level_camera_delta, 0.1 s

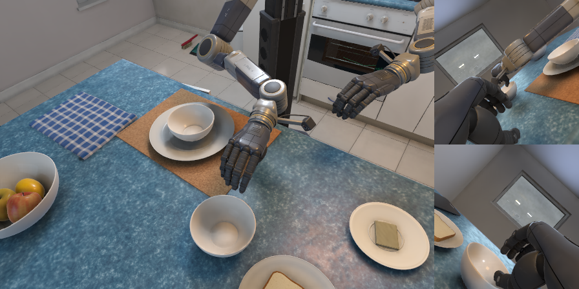R 18 501 360, -36 73 -58, -26 -68 -69, 28, tips 15 25 124, 21 68 125, 4 68 126, -12 68 122, -27 70 109. L 293 488 567, -53 82 -24, 74 58 34, 34, tips 15 -22 125, 21 -71 125, 4 -71 125, -13 -72 122, -28 -73 109. Camera 1517, -6 72 69, 100 8 0

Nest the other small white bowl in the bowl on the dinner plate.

R500501493499497499499t500500500m500500500l501500500 L500500500500500500501t500500500i500500500r500500500l500500500
